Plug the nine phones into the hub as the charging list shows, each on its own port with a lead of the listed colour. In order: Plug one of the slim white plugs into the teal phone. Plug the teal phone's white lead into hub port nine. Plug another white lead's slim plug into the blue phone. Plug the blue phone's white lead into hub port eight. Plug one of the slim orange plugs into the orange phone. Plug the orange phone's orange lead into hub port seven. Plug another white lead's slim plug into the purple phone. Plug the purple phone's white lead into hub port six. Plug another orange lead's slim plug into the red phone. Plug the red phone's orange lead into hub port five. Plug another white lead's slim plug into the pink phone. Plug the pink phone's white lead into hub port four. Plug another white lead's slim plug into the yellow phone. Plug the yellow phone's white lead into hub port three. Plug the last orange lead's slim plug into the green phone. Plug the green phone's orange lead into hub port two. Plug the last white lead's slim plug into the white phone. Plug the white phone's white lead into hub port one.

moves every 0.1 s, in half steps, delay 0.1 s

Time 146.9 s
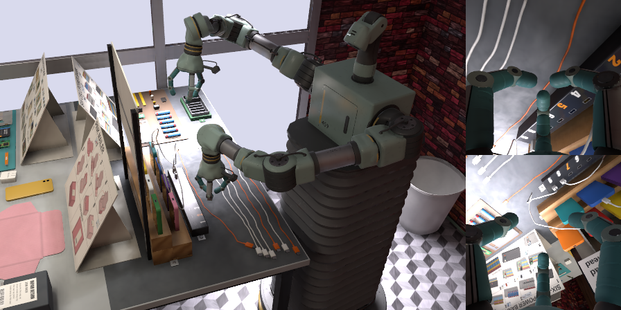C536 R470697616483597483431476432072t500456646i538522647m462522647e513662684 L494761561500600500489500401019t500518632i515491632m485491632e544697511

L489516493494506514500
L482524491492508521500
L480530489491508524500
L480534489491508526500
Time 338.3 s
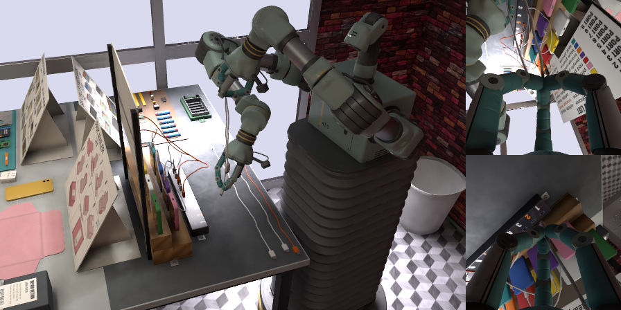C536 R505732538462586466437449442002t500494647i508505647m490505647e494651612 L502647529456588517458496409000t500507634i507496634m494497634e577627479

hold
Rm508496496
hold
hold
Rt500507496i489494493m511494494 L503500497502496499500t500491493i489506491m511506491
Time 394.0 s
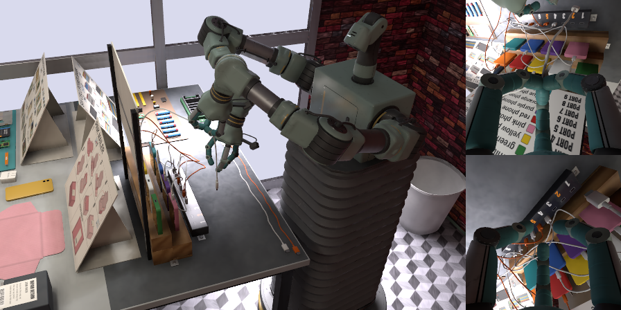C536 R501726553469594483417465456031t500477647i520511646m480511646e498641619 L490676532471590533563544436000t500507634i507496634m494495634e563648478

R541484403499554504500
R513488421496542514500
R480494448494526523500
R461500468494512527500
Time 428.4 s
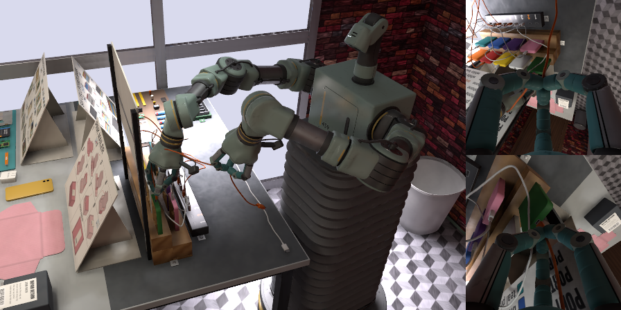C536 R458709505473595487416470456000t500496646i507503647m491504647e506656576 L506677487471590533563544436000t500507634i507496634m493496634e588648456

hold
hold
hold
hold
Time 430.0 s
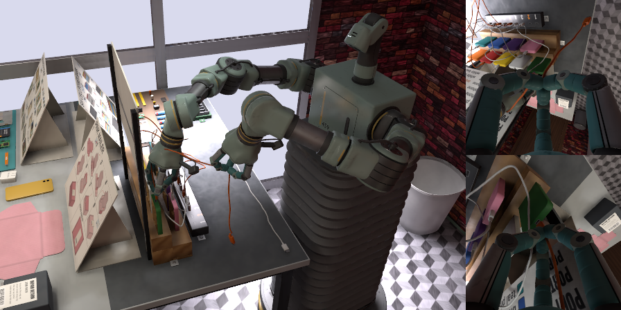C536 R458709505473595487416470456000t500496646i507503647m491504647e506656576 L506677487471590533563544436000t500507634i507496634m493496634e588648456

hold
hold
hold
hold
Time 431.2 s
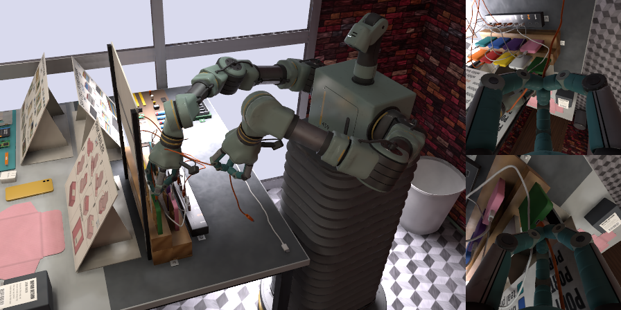C536 R458709505473595487416470456000t500496646i507503647m491504647e506656576 L506677487471590533563544436000t500507634i507496634m493496634e588648456

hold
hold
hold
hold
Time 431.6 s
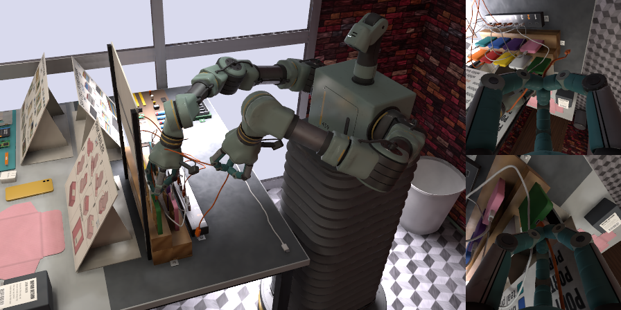C536 R458709505473595487416470456000t500496646i507503647m491504647e506656576 L506677487471590533563544436000t500507634i507496634m493496634e588648456

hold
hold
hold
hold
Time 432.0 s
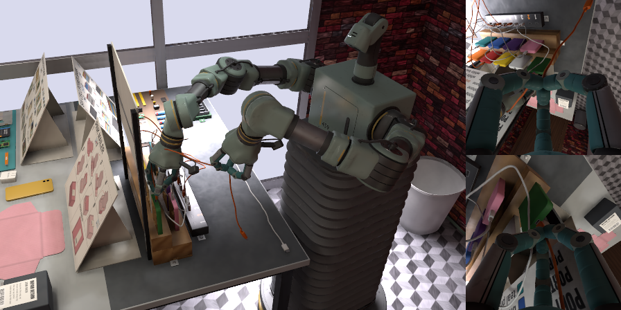C536 R458709505473595487416470456000t500496646i507503647m491504647e506656576 L506677487471590533563544436000t500507634i507496634m493496634e588648456

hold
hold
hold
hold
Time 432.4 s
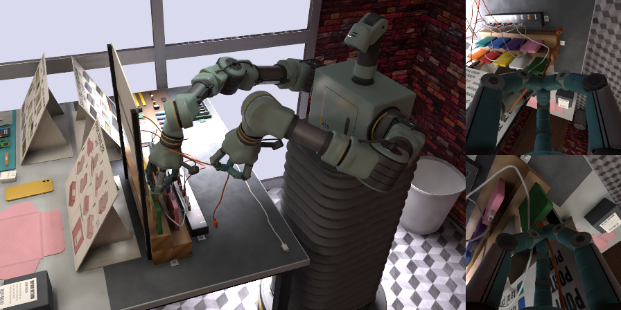C536 R458709505473595487416470456000t500496646i507503647m491504647e506656576 L506677487471590533563544436000t500507634i507496634m493496634e588648456

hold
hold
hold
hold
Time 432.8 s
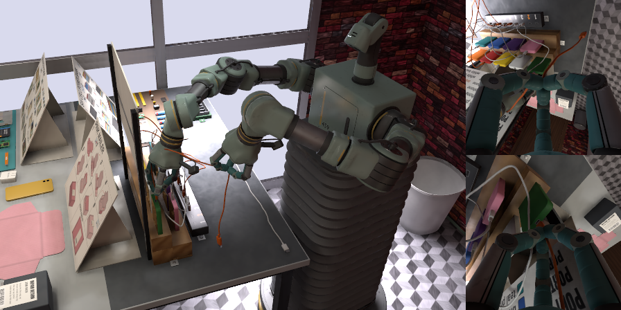C536 R458709505473595487416470456000t500496646i507503647m491504647e506656576 L506677487471590533563544436000t500507634i507496634m493496634e588648456

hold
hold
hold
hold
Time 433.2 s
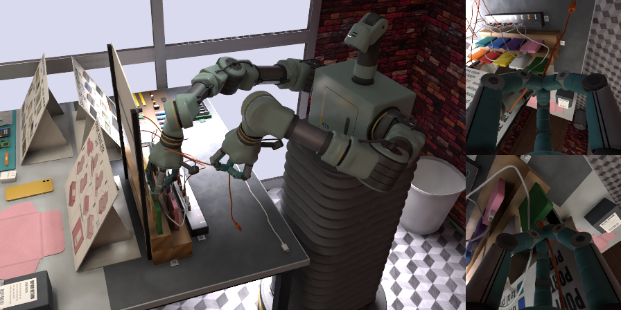C536 R458709505473595487416470456000t500496646i507503647m491504647e506656576 L506677487471590533563544436000t500507634i507496634m493496634e588648456

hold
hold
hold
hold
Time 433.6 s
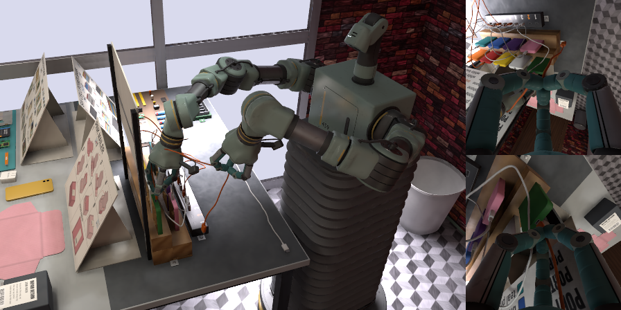C536 R458709505473595487416470456000t500496646i507503647m491504647e506656576 L506677487471590533563544436000t500507634i507496634m493496634e588648456

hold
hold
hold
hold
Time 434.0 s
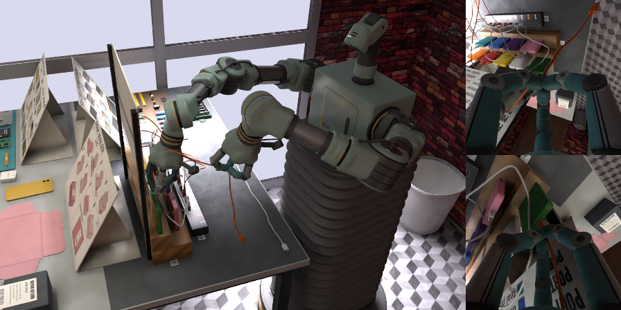C536 R458709505473595487416470456000t500496646i507503646m491504647e506656576 L506677487471590533563544436000t500507634i507496634m493496634e588648456

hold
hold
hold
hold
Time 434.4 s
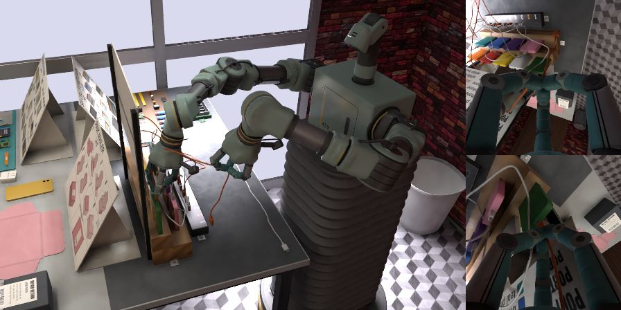C536 R458709505473595487416470456000t500496646i507503646m491504647e506656576 L506677487471590533563544436000t500507634i507496634m493496634e588648456

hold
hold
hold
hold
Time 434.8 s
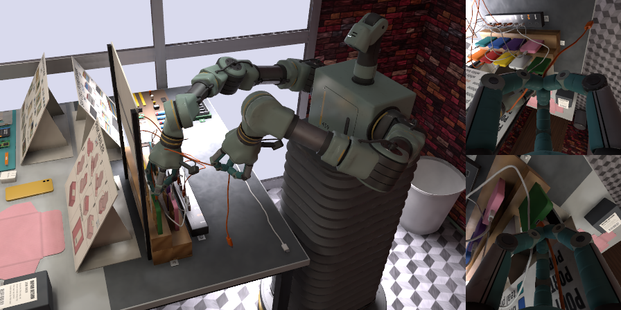C536 R458709505473595487416470456000t500496646i507503646m491504647e506656576 L506677487471590533563544436000t500507634i507496634m493496634e588648456

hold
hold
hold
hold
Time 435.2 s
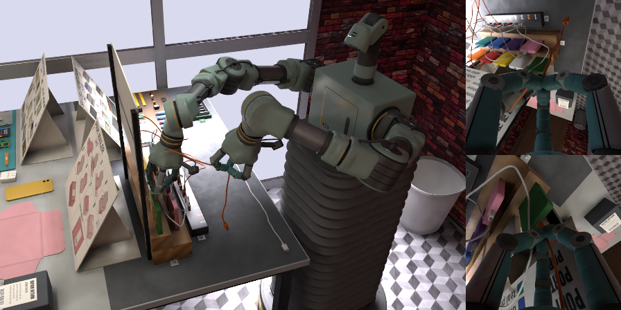C536 R458709505473595487416470456000t500496646i507503646m491504647e506656576 L506677487471590533563544436000t500507634i507496634m493496634e588648456

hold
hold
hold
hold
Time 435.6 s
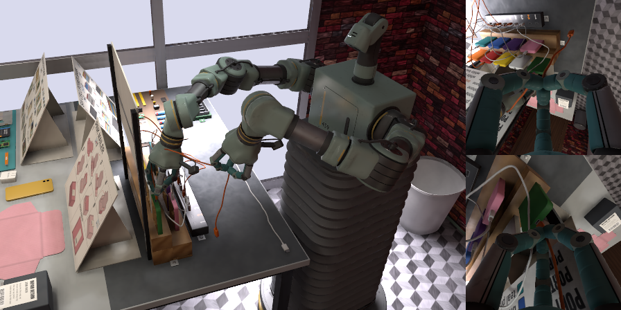C536 R458709505473595487416470456000t500496646i507503646m491504647e506656576 L506677487471590533563544436000t500507634i507496634m493496634e588648456

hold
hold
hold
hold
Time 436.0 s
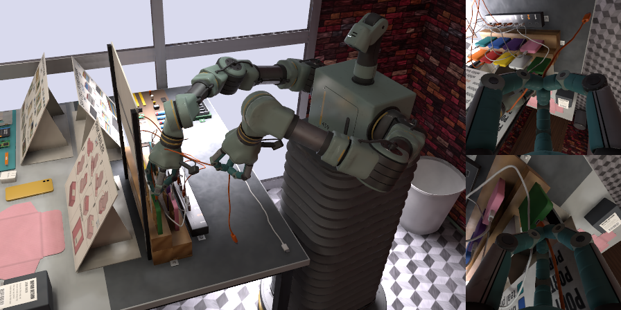C536 R458709505473595487416470456000t500496646i507503646m491504647e506656576 L506677487471590533563544436000t500507634i507496634m493496634e588648456

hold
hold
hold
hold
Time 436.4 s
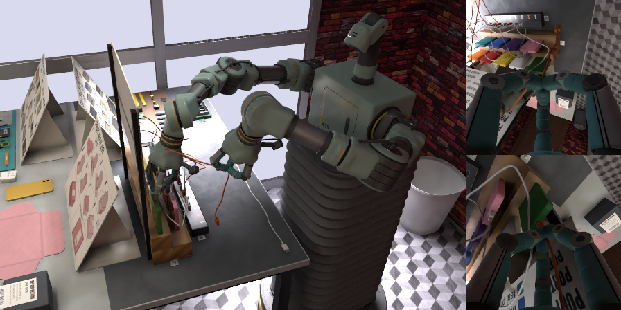C536 R458709505473595487416470456000t500496646i507503646m491504647e506656576 L506677487471590533563544436000t500507634i507496634m493496634e588648456

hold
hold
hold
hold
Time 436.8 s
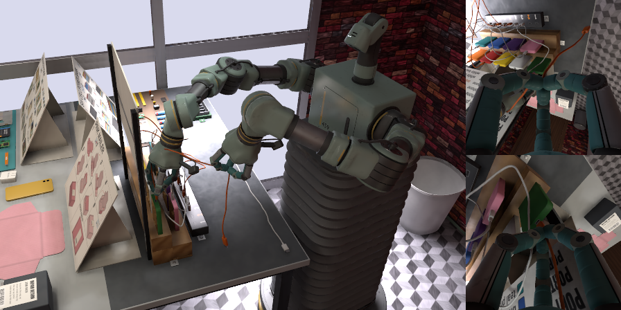C536 R458709505473595487416470456000t500496646i507503646m491504647e506656576 L506677487471590533563544436000t500507634i507496634m493496634e588648456

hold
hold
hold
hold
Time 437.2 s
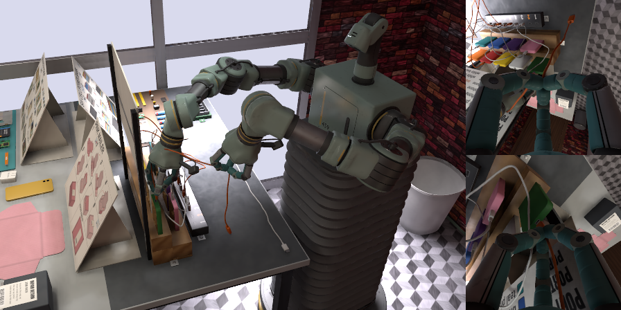C536 R458709505473595487416470456000t500496646i507503646m491504647e506656576 L506677487471590533563544436000t500507634i507496634m493496634e588648456

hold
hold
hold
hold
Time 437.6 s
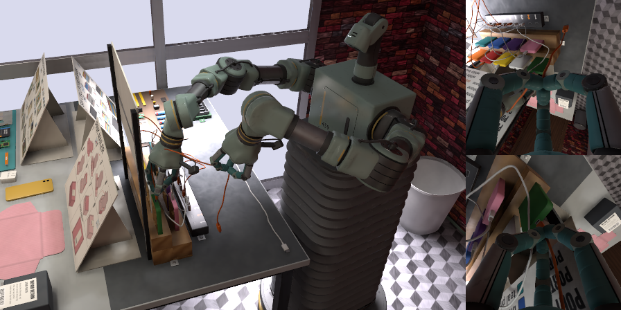C536 R458709505473595487416470456000t500496646i507503646m491504647e506656576 L506677487471590533563544436000t500507634i507496634m493496634e588648456

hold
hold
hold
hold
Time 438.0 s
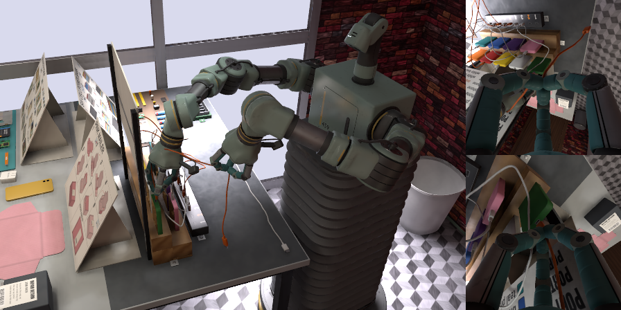C536 R458709505473595487416470456000t500496646i507503646m491504647e506656576 L506677487471590533563544436000t500507634i507496634m493496634e588648456

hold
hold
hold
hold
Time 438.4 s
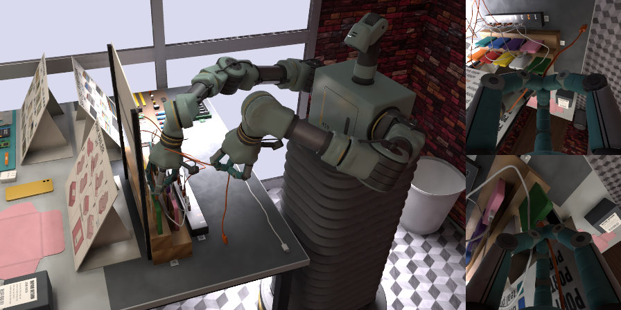C536 R458709505473595487416470456000t500496646i507503646m491504647e506656576 L506677487471590533563544436000t500507634i507496634m493496634e588648456

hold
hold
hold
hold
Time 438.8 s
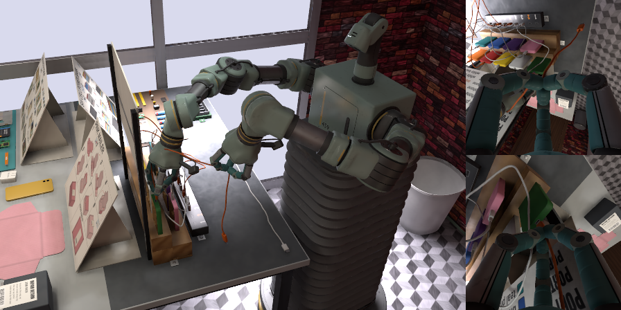C536 R458709505473595487416470456000t500496646i507502646m491504647e506656576 L506677487471590533563544436000t500507634i507496634m493496634e588648456

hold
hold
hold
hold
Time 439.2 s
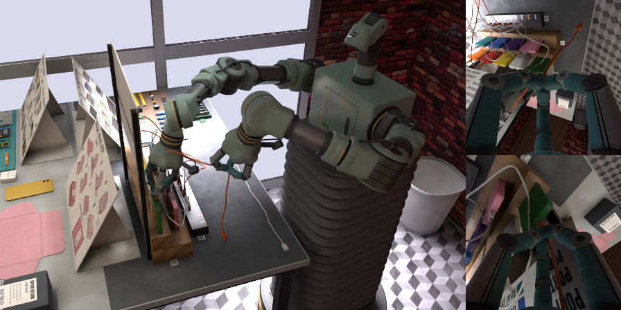C536 R458709505473595487416470456000t500496646i507503646m491504647e506656576 L506677487471590533563544436000t500507634i507496634m493496634e588648456

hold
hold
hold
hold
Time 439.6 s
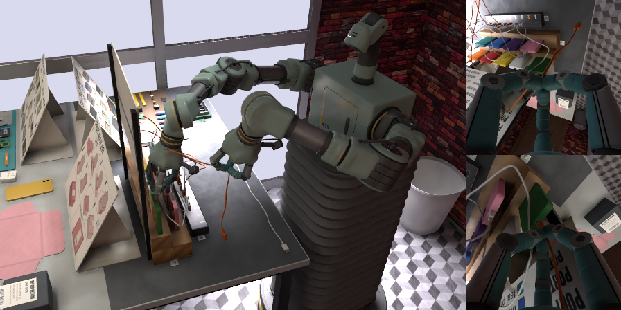C536 R458709505473595487416470456000t500496646i507503646m491504647e506656576 L506677487471590533563544436000t500507634i507496634m493496634e588648456

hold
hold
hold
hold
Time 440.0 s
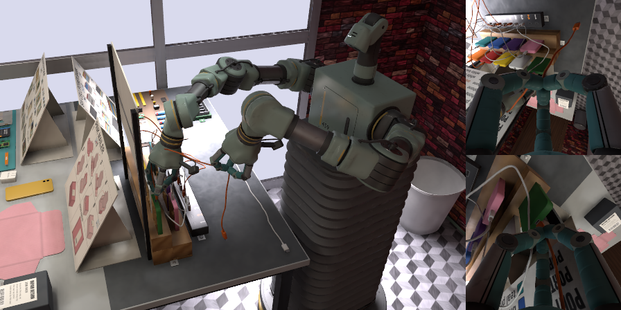C536 R458709505473595487416470456000t500496646i507503646m491504647e506656576 L506677487471590533563544436000t500507634i507496634m493496634e588648456

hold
R499500511494486506500
R495504518486476510500
R495506518486476510500 L502496506
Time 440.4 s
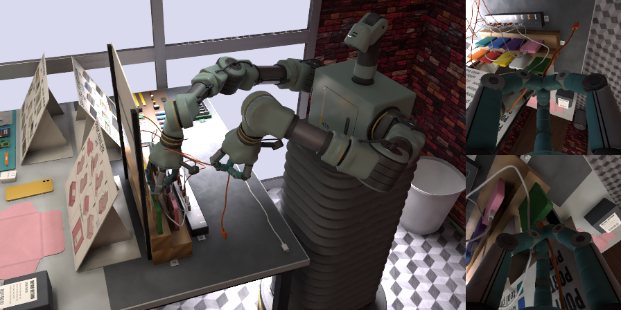C536 R458710505472595486416469455000t500496646i507503646m491504647e506656577 L506677487471590533563544436000t500507634i507496634m493496634e588648456

R498508515
R500508508
R501510504
R501508502
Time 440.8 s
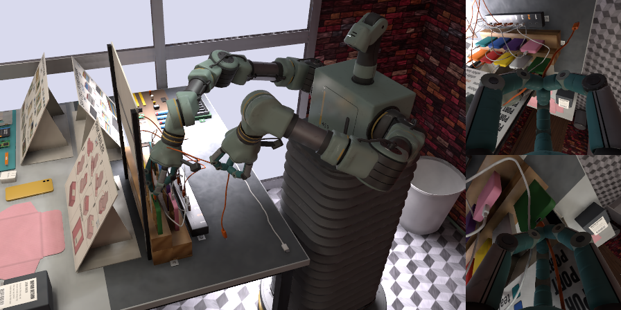C536 R457711507470593478423463448000t500496646i507503646m491504647e501655586 L505677487471590533563544436000t500507634i507496634m493496634e588648456

R503508503
R501510504
hold
hold
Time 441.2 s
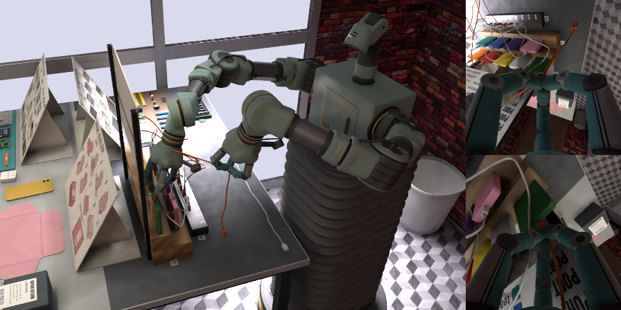C536 R457711507469592478423462448000t500496646i507503646m491505647e501656586 L506677487471590533563544436000t500507634i507496634m493496634e588648456

hold
R501500504
R503492503
R505490503
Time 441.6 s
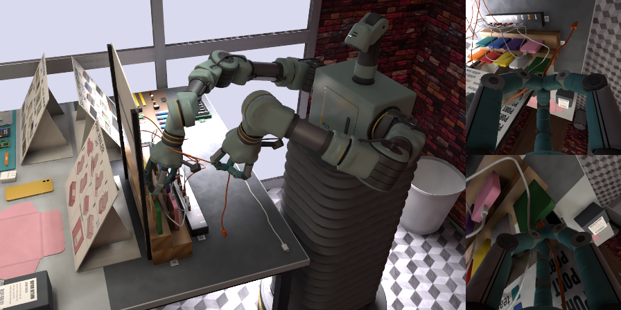C536 R457711506469592478423462448000t500496646i507503646m491505647e501656586 L506677487471590533563544436000t500507634i507496634m493496634e588648456

R507490502
hold
R508496504
R504500505
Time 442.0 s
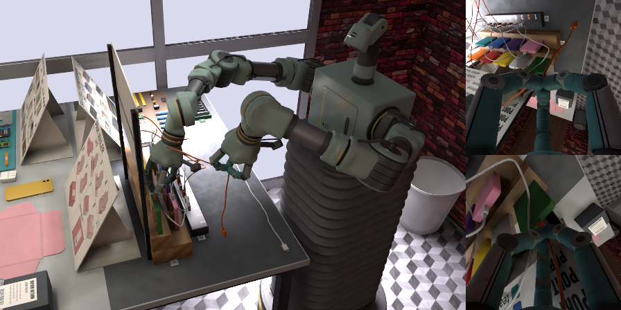C536 R457711506470593478423463448000t500496646i507503646m491504647e501655586 L506677487471590533563544436000t500507634i507496634m493496634e588648456

R501506504
R499508504
R501508504
R504510505
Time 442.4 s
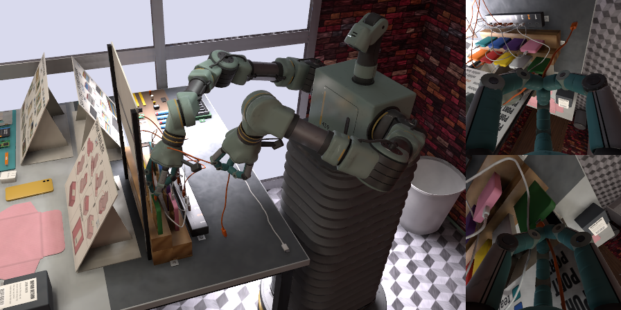C536 R457711506470593478423463448000t500496646i507503646m491504647e501656586 L506677487471590533563544436000t500507634i507496634m493496634e588648456

R506514505
R508518504
R508522504
R506524505
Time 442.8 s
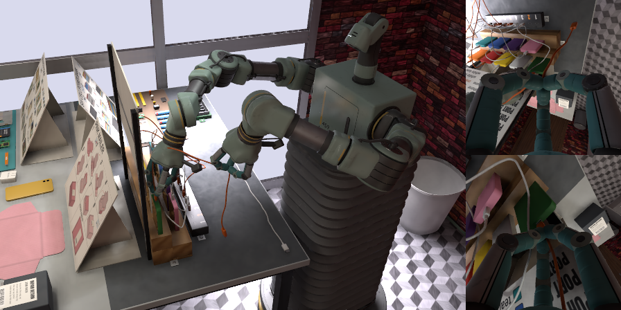C536 R458712507469592477423462449000t500497646i507503646m491505647e500656587 L506677487471590533563544436000t500507634i507496634m493496634e588648456

R506524505
R506524505
hold
hold
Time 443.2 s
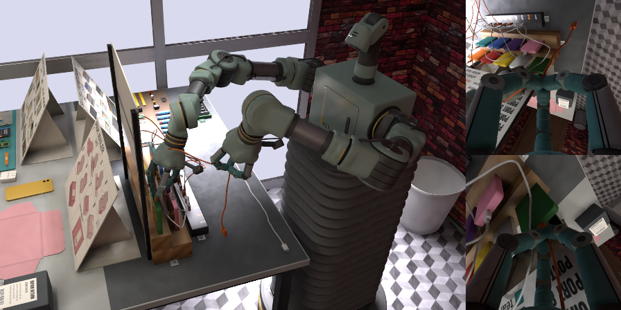C536 R458713507469592477423461449000t500497645i508504647m491506647e500656587 L506677487471590533563544436000t500507634i507496634m493496634e588648456

hold
R503512503i489494494
R503508503t500499499i494497496m506496496
R503506503t500488501i505503499m497501499
R503502503t500484501i512507500m490505500
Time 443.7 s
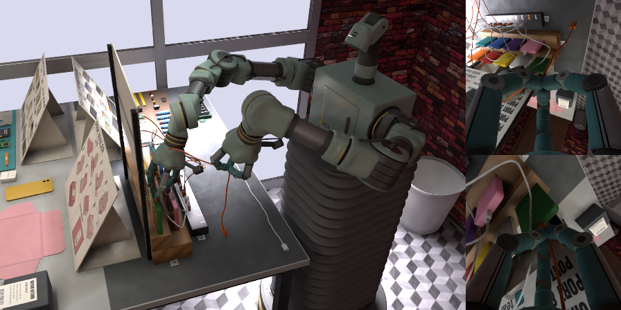C536 R458713507469592477423462449000t500497645i508504646m491506647e500656587 L506677487471590533563544436000t500507634i507496634m493496634e588648456

R503500503t500482502i513508501m489506501
R504494505t500489501i510506501m488505501
R509490508i504503500m495503500
R517488514m499501500e500488506
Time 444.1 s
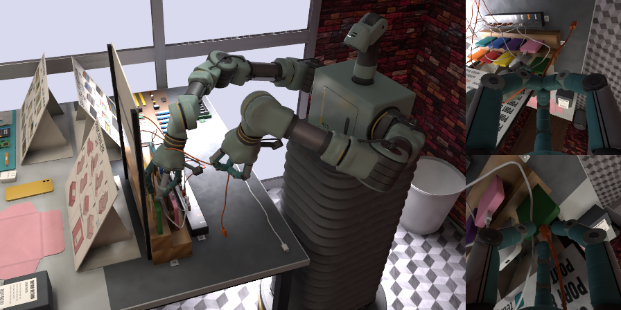C536 R458714507470593478423463448030t500478647i520511647m480512647e500656587 L506677487471590533563544436000t500507634i507496634m493496634e588648456

R532486523m501500500
R545482532
R560478540
R572478543500498500500
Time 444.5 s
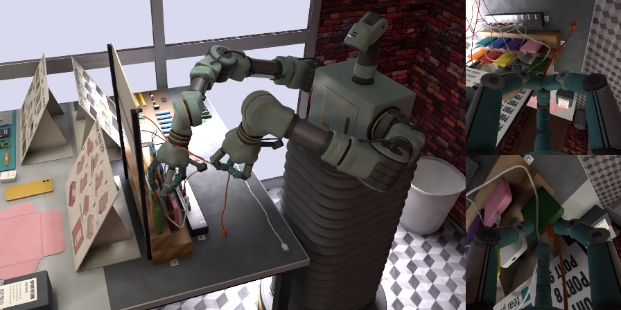C536 R463712510470593478423462448031t500477647i520512646m480512647e499651593 L506677487471590533563544436000t500507634i507496634m493496634e589648456

R586482542500496500500
R600488540502492499500
R621494538502490499500 L503496503
R635498538503488501500
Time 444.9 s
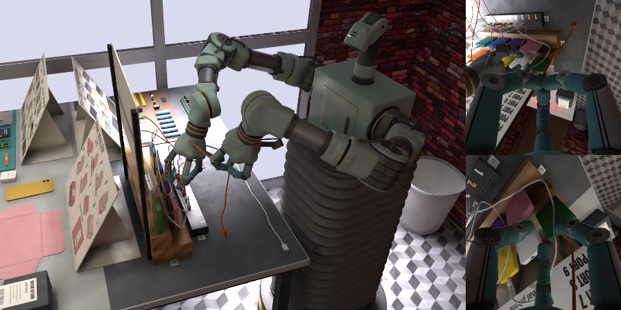C536 R474710515470593477424462447031t500477647i520512646m480512647e499645599 L506677487471590533563544436000t500507634i507496634m493496634e588648456

R643510535501486502500
R641526530501486502500 L503496503
R621552519
R599572507
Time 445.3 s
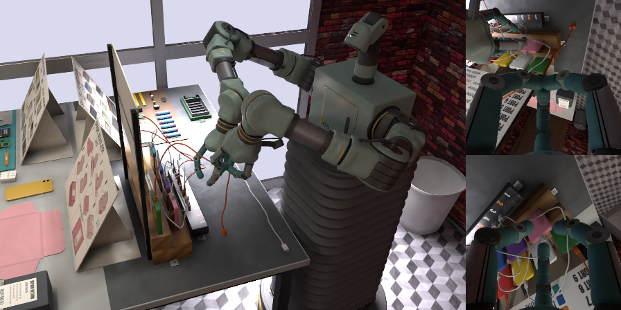C536 R496711520470592475429461442031t500477647i520512646m480512647e502638602 L506677487471590533563544436000t500507634i507496634m493496634e589648456

R571578499501498497500
R550572493
R534556494
R522538497 L503496503
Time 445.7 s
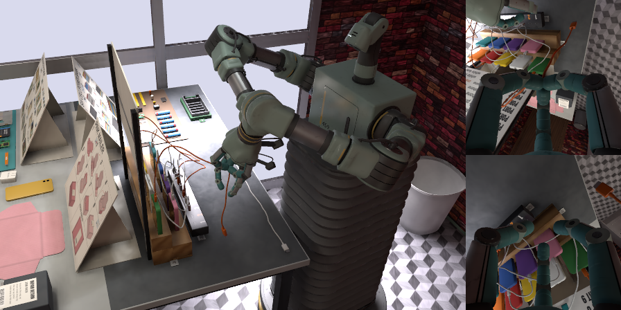C536 R509723520471593476430462440031t500477647i520512646m480512647e503640595 L506677487471590533563544436000t500507634i507496634m493496634e588647456

R513520500
R507508502
hold
hold
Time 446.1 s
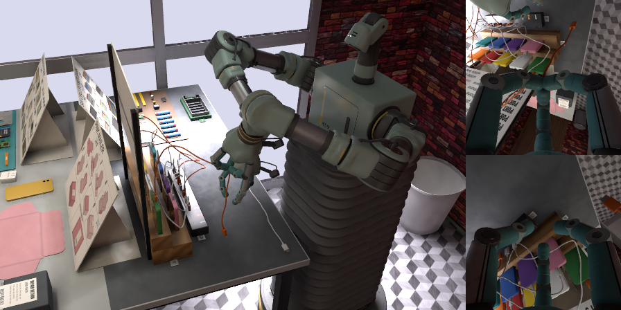C536 R512728520472593476430463440031t500477647i520512646m480512647e503643592 L506676487471590533563544436000t500507634i507496634m493496634e589647456

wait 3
R501498502
R498498501
hold
hold
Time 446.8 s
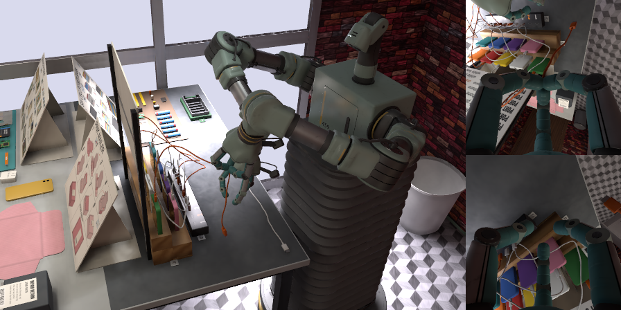C536 R511728519472593476430463440031t500477647i520512646m480512647e503643592 L506676487471590533563544436000t500507634i507496634m493496634e589647456

hold
hold
R502498493
R505496482500502500500
R508496458501504497500
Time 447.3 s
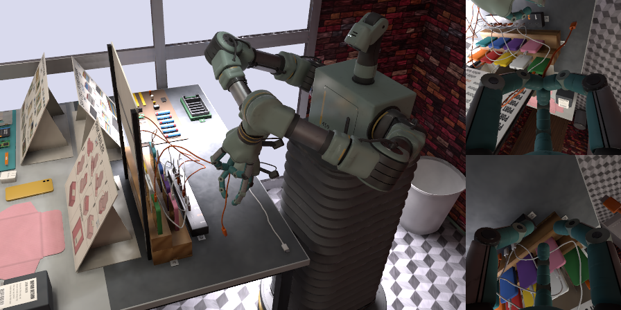C536 R511728519472593476430463440031t500477647i520512646m480512647e503643592 L506676487471590533563544436000t500507634i507496634m493496634e589647456

R511494434503508497500
R513492406503510495500
R514490389503512495500
R502492393500512500500
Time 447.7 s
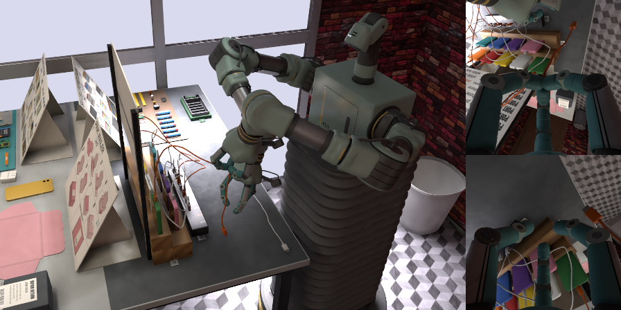C536 R513727508473594478426465442031t500477647i520512646m480512647e506644584 L506676487471590533563544436000t500507634i507496634m493496634e589647456

R486494408494510506500
R468498430487506512500
R457500448484502517500
R460502466486500517500
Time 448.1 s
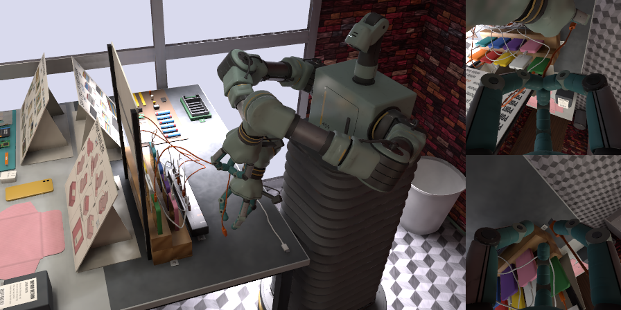C536 R510727492469592477425461447031t500477647i520512646m480512647e513648571 L506677487471590533563544436000t500507634i507496634m493496634e589647456

R470502478490500514500
R484500488
hold
hold
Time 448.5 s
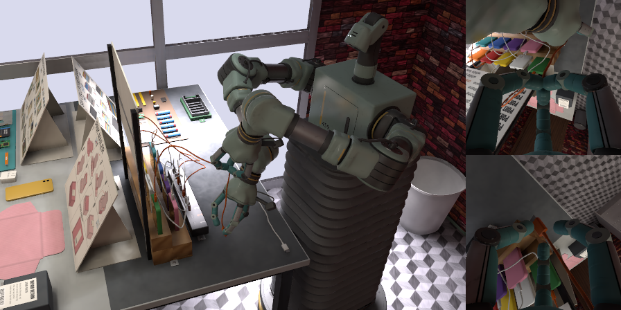C536 R505728488462589473428454449031t500477647i520512646m480512647e513651569 L506676487471590533563544436000t500507634i507496634m493496634e589647456

R499496503498500501500
hold
hold
R499496504
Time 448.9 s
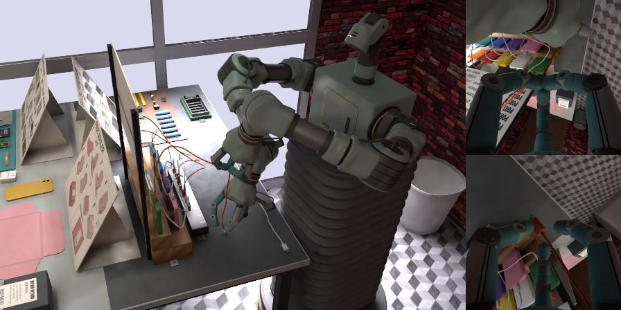C536 R505728488462588472428453449031t500477647i520512646m480512647e513651570 L506676487471590533563544436000t500507634i507496634m493496634e589647456

R497496505
R495496506
R494496506
hold
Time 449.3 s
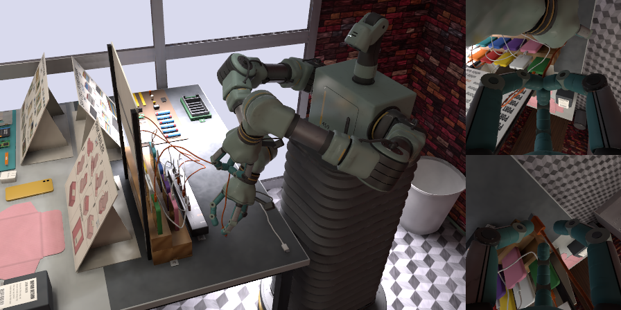C536 R504727488462588472428453449031t500477647i520512646m480512647e513651570 L506676487471590533563544436000t500507634i507496634m493496634e589647456

hold
hold
Rt500506500i497498501m504497500
hold
Rt500506500i496497500m505497500
